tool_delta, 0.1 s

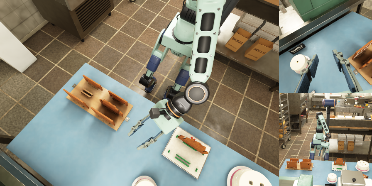R 22 573 54, -59 70 -41, -58 -1 81, 48. Base. Camera 819, 5 92 39, 100 -5 0

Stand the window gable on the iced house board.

R492516504485502512500 B500500500
